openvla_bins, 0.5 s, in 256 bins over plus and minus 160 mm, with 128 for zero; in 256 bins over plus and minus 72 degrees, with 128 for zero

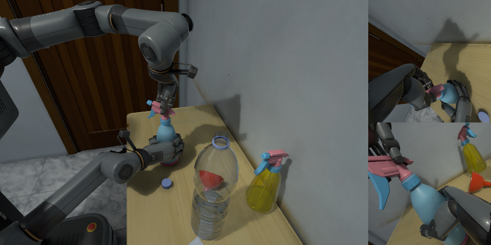R -60 55 713, 8 -33 94, 100 7 -6, 50, tips 17 14 122, 26 78 123, 6 83 124, -17 91 121. L -60 -44 610, -22 87 45, -21 41 -89, 11, tips 17 -33 123, 25 -60 124, 6 -59 124, -14 -60 120. Camera 1302, 1 -80 -60

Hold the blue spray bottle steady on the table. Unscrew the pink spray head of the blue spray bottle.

128 128 128 128 128 128 93 128 128 128 128 128 128 128 128 128 128 128 128 128 129 126 130 47 67 0 128 128 128 128 128 128 128 128 128 128 128 128
